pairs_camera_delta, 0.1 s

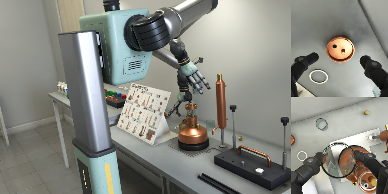R 268 -52 1588, 47 82 33, 33 18 -93, 44, tips 0 -33 145, 23 80 144, 0 29 147, -23 77 145. L 254 104 1896, 11 96 25, 99 -7 -15, 68, tips 0 43 145, 23 -101 130, 0 -42 146, -23 -102 129. Base. Camera 674, -11 -96 -26

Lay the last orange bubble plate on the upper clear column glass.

R: position x=-36 y=+4 z=-44 rotation rx=-0.3 ry=+0.0 rz=+0.5 grip=-15 thumb thumb_x=+0 thumb_y=+11 thumb_z=-2 index index_x=+0 index_y=-2 index_z=+1 middle middle_x=+0 middle_y=-17 middle_z=-5 ring ring_x=+0 ring_y=+0 ring_z=+0 | L: position x=+1 y=+0 z=-1 rotation rx=+0.1 ry=+0.0 rz=+0.0 grip=-1 thumb thumb_x=+0 thumb_y=+0 thumb_z=+0 index index_x=+0 index_y=-1 index_z=-1 middle middle_x=+0 middle_y=+0 middle_z=+0 ring ring_x=+0 ring_y=+0 ring_z=+0 | base forward=+0 left=+0 turn_left=+0.0
